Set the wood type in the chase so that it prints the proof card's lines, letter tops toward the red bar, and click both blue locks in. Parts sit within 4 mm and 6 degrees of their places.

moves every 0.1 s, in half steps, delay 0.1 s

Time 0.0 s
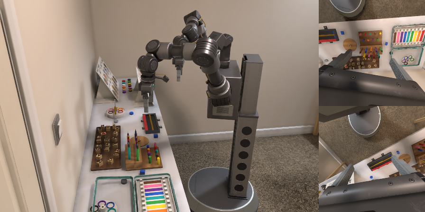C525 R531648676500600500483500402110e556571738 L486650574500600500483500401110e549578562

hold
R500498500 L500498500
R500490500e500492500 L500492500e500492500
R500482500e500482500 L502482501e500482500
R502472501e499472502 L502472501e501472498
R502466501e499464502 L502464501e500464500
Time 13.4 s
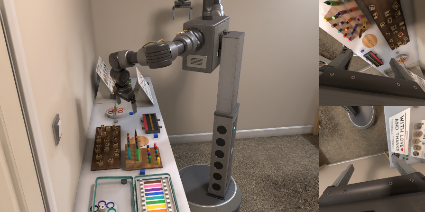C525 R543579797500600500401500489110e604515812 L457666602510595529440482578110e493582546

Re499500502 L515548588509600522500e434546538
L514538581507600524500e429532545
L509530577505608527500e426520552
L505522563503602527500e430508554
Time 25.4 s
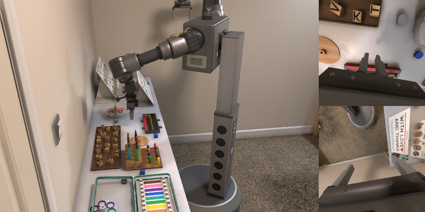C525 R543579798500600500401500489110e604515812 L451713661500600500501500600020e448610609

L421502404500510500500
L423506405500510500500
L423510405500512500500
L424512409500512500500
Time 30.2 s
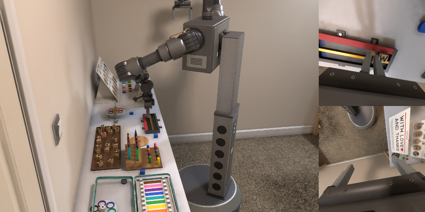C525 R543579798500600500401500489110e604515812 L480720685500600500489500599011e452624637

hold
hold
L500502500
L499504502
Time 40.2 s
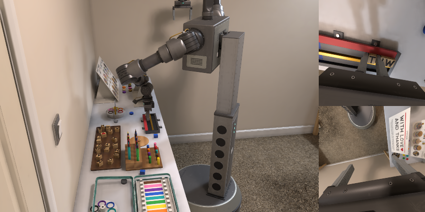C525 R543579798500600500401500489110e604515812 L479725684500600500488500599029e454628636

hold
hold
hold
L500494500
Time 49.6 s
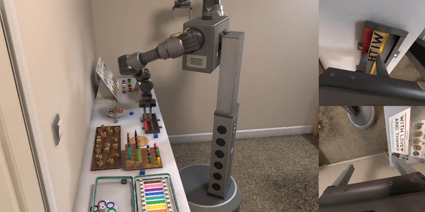C525 R543579798500600500401500489110e604515812 L480722682502598479599500512024e453619653

L489462488500476500500
L475470474502448501500
L463484461502422501490
L457492455502406501500
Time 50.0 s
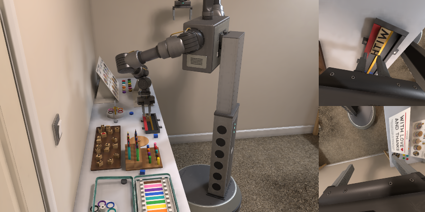C525 R543579798500600500401500489110e604515812 L476716678507598481592500538021e449616642

L455494454502402501500
L455494454502402501500e497490401
L454492456502402501500
L451492457500400500500
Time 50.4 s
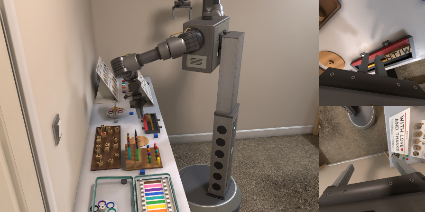C525 R542579797500600500401500489110e604515812 L467714669517598491545500589018e448614621

L452494455499400502500
L450494455499400502500
L448496454499402502500
L448496456499402502500
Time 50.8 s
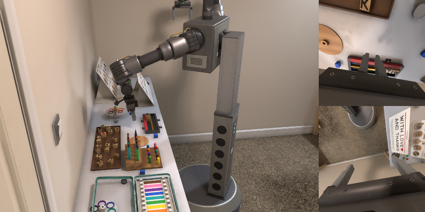C525 R542579798500600500401500489110e604515812 L456713660517598504475500597018e451614603

L448498454499402502500
L448498454499400502500e525494437
L446500453499400502500e521490446
L448500454499402502500
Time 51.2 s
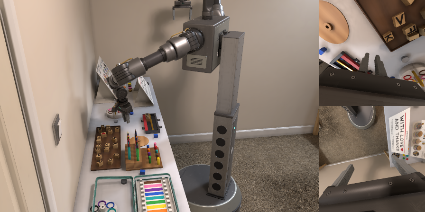C525 R543579798500600500401500489110e604515812 L445712650510599514417500556018e456613590

L447502452497402501500
L447504452497402501500
L447504452498402499500
L448504450498400499500
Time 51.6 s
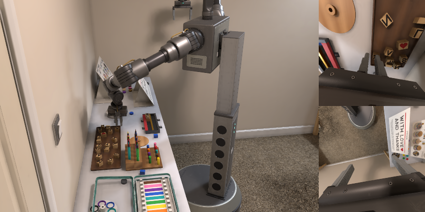C525 R543579797500600500401500489110e604515812 L434713640498599515401500488018e460613583

L448506450498400499500
L448508448498402499500
L448508448498400499500e503504499
L448506448498402499500e498504506
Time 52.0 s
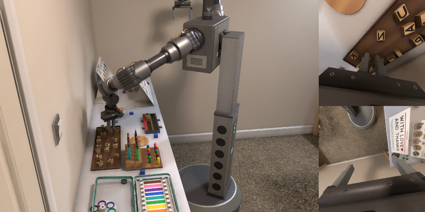C525 R543579798500600500401500489110e604515812 L423714630490599509433500425018e462615581

L450506450500402500500e497508509
L453506452500406500500
L458510456498414499500
L472518467498438499500
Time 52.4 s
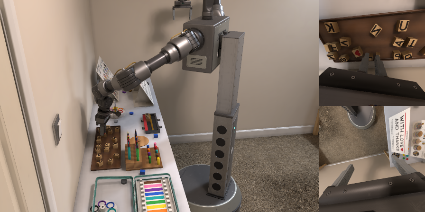C525 R543579798500600500401500489110e604515812 L413716619487599501497500400018e461617584

L484524479500462500500
L493516491500482500500
L496506499
hold
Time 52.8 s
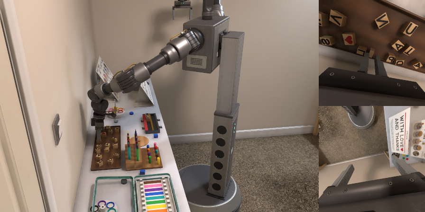C525 R542579798500600500401500489110e604515812 L409720615488599497522500403018e461620587

L500500500
hold
hold
L502502501500502500500
L500506500500514500500
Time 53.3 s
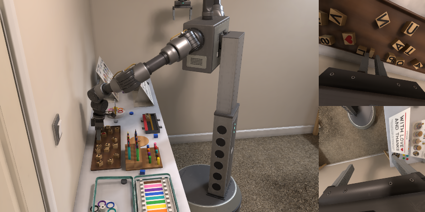C525 R542579798500600500401500489110e604515812 L409720615488599497522500402018e461620587

L500514500500524500500
L499524502500522500500
L499528502500512500500
L500522500
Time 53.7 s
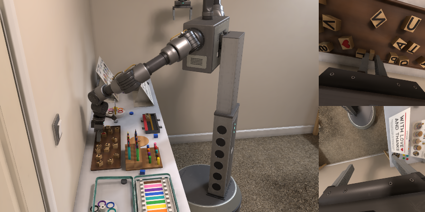C525 R543579798500600500401500489110e604515812 L409724616488599499508500400018e461622589

L500510500500502500482
L500502500
hold
hold
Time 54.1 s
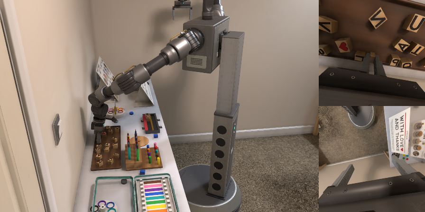C525 R543579798500600500401500489110e604515812 L409725616488599499507500400012e461622590

L500496500
L500476500
L503454503500502500500
L519444517500524500500
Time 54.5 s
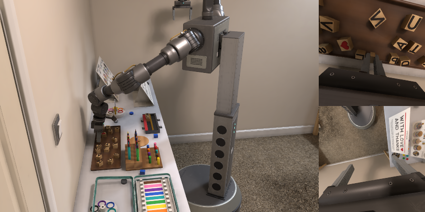C525 R542579798500600500401500489110e604515812 L409721616488599499507500400012e461620587

L539450533500548500500e506464466
L555466547500568500500e506470472
L565482557501580498500
L572492561501588498500
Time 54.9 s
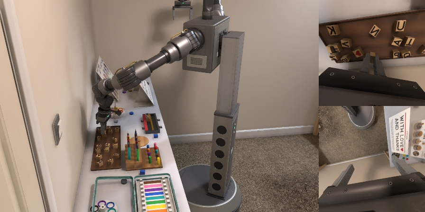C525 R543579797500600500401500489110e603514812 L420713625488599504463499407012e462614581

L570492561501590498500
L572492561501588498500
L572492561500588500500
L574496562500588500500e488500517
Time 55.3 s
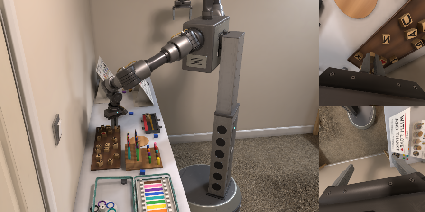C525 R542579797500600500401500489110e603515812 L435711637493599510414500449012e462614581

L572496560501588498500e486502523
L572498560501590498500e482504532
L570502559500588500500
L572504560500588500500
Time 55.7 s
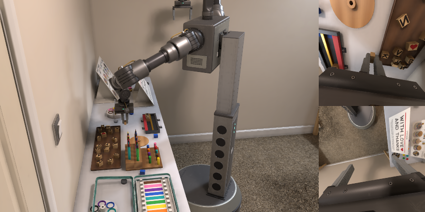C525 R542579798500600500401500489110e604515812 L450711650501599512401500510012e458615588

L573504558500588500500
L573506558500588500500
L571510557498588499500
L569510558498588499500
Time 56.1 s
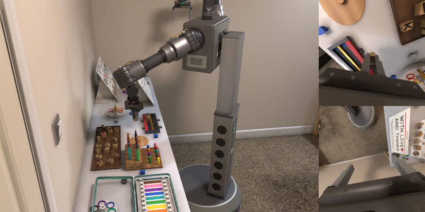C525 R543579797500600500401500489110e603515812 L465713662508599509427500568012e455619600

L569510556501586498500e483516585
L566510553501582498500
L560512547500574500500
L540526531500548500500
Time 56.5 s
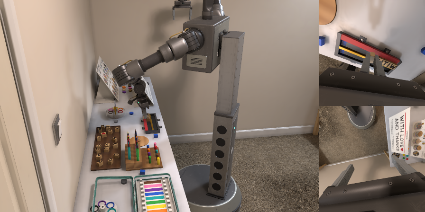C525 R542579798500600500401500489110e603514812 L479715673512599503478500597012e452623618

L519536513500524500500
L505528504
L500510500
hold
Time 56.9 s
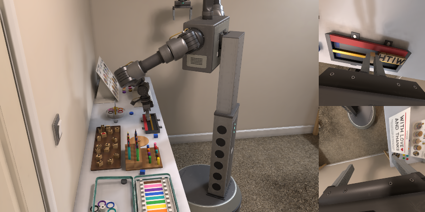C525 R542579797500600500401500489110e603515812 L481720675512599501488500599012e453627622

hold
hold
hold
hold
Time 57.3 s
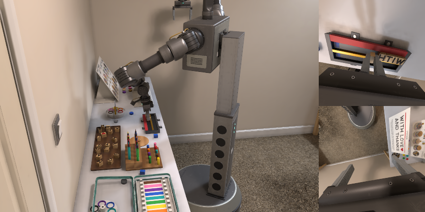C525 R543579798500600500401500489110e604515812 L481720675512599501488500599012e453627621

hold
L500502500
L497504501
L497508501
L498510499
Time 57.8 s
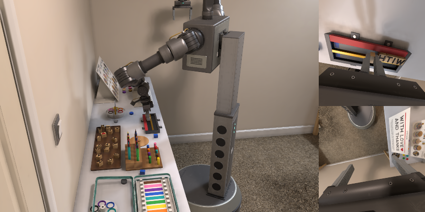C525 R543579798500600500401500489110e604515812 L481721675512599501488500599012e454627622

L500512500
L500510500
L500506500
hold
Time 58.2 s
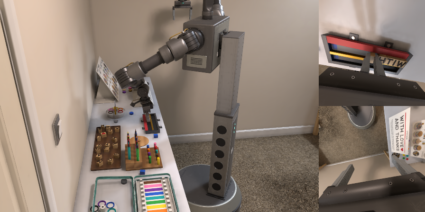C525 R542579798500600500401500489110e604515812 L481723675512599501488500599012e454628622

L499502502
hold
L500500500
hold
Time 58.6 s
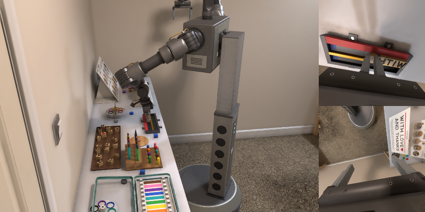C525 R542579798500600500401500489110e604515812 L481723675512599501488500599012e454628622

L500498500500500500510
L500500500500500500505
L500500500
hold
L500498500
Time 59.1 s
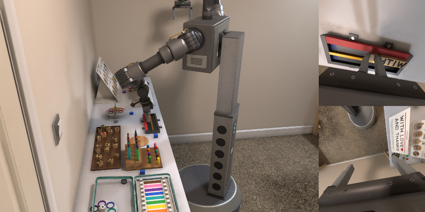C525 R543579798500600500401500489110e603515812 L480723675512599501488500599017e454628622

L500490500
L497478497500502500500
L489466490500508500500
L474460478499518502500
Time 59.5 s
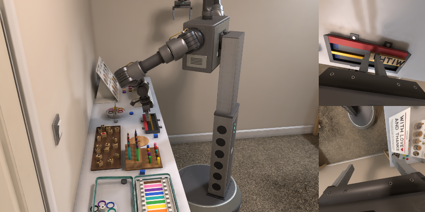C525 R543579798500600500401500489110e603515812 L480719674512599501490500600017e453626621

L441468456497538503500
L413480435494556504509
L396486423494566506500
L393488420495570507500e488446456
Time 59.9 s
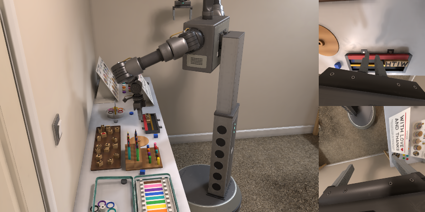C525 R543579798500600500401500489110e604515812 L464714663508600495525503597017e450616614

L389492418497572508500
L390494421497572508500
L389498423497570508500
L389502425499570508500
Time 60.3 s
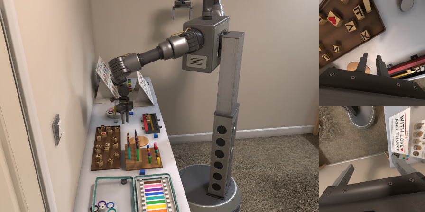C525 R543579798500600500401500489110e604515812 L440713646499600491570507572026e449608604

L389508423501572509500
L393512424503570510500
L394512427503568510500
L406514435503562510500
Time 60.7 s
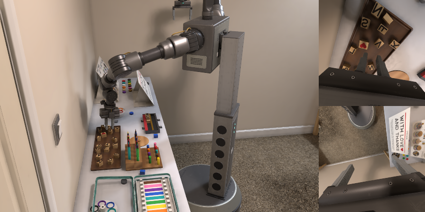C525 R542579797500600500401500489110e604515812 L417715630490599495595511529026e451604597

L433520455502546507500
L461524473501528504500
L482518490
hold
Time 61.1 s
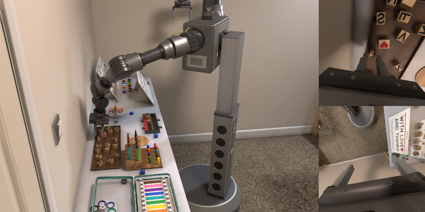C525 R542579798500600500401500489110e604515812 L407719623486599499599514507026e451606597

L501502503
hold
hold
hold
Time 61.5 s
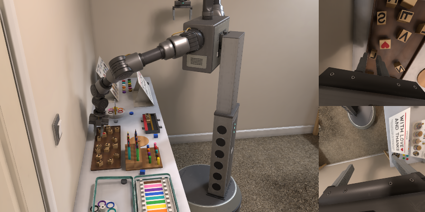C525 R543579797500600500401500489110e604515812 L407719624486599499599514507026e451607597

L500500500501500498500
L502508501500500494500
L504518501501500490500
L506526502501500492500
L502528501
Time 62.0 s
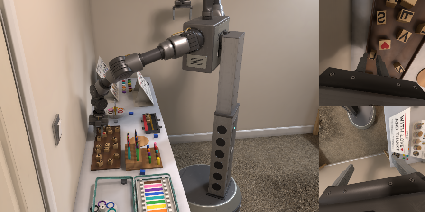C525 R543579798500600500401500489110e604515812 L408722624491600499599510507026e451609600

L500520500
L500510500500500500474
hold
hold
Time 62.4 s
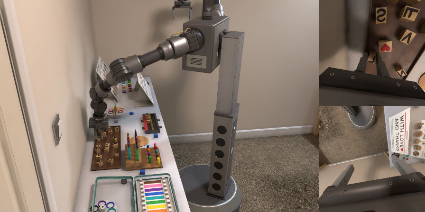C525 R542579798500600500401500489110e604515812 L408725624491600499599509507018e451611602

hold
L500496500
L500476500
L506454502500496500500
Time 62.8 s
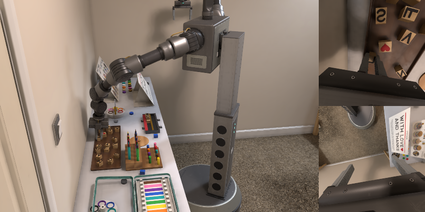C525 R542579798500600500401500489110e604515812 L408725624491600499599509507017e451610601

L529446514500482500500e497456473
L556450533501466498500e502462471
L582464550501450496500
L598478558501438496500
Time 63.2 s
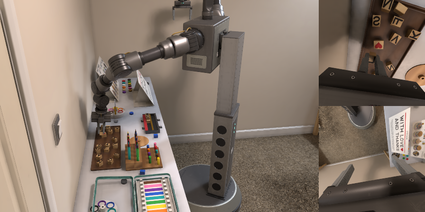C525 R543579797500600500401500489110e603515812 L416714628492600498597509524017e451603595

L607486563502432494500
L606490565502432494500
L610496567502432494500
L610500567503432497500
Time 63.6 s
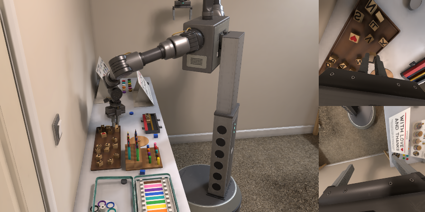C525 R542579798500600500401500489110e603515812 L438711641496600497575505566017e452606596

L608504566503432497500e494530540
L606506565503432497500e493532550
L606510565503430497500
L606512565503432499500
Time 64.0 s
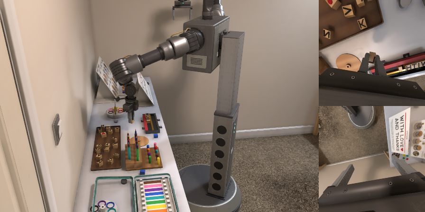C525 R543579798500600500401500489110e603515812 L460712655499600498535502594017e451614606

L599514563503436499500
L589518555503442499500
L558528533503462499500
L526536516502484501500
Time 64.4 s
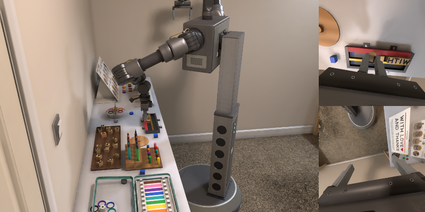C525 R543579798500600500401500489110e603515812 L480715667500600499492501600017e452624618

L508528503
L500512500500498500500
hold
hold
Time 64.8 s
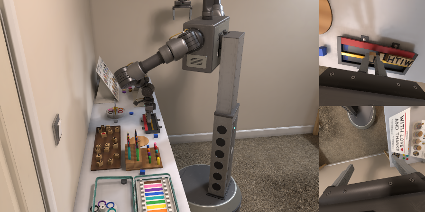C525 R542579797500600500401500489110e604515812 L482720668500600500488500599017e454627619

hold
hold
hold
hold
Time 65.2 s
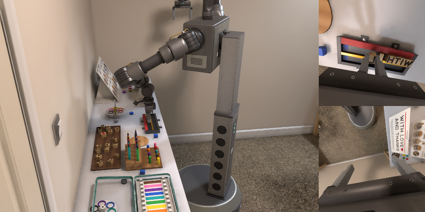C525 R543579798500600500401500489110e604515812 L482720668500600500488500599017e454627619

L498502499
L497506501
L500510500
L500510500
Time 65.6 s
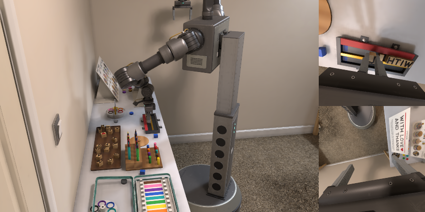C525 R543579798500600500401500489110e604515812 L481721668500600500488500599017e454628619

L500510500
L499510502
L500508506
L499504510
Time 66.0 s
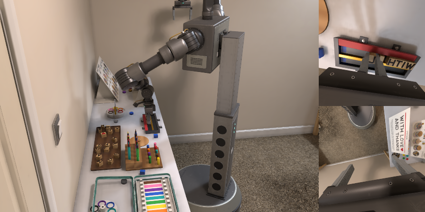C525 R543579797500600500401500489110e604515812 L481723669500600500488500599017e455629619

L499504510
L499504510
L500504511
L500502506
